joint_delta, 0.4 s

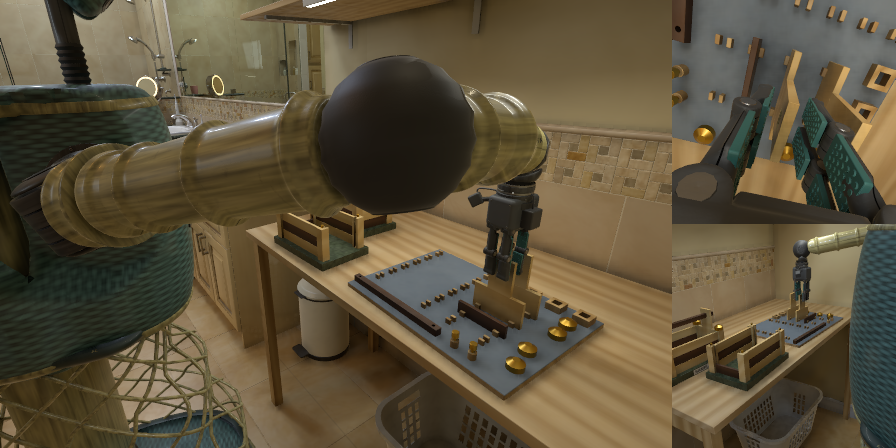R joints 113 49 62 95 -76 -79 -65, 795 -317 133, 0 1 -100, 96 27 0, 30. Torso joints 574. Base. Camera 283 -859 491, 27 89 -36, 95 -30 -3

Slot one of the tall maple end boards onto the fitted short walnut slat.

R501497499499501496501470 B500500500
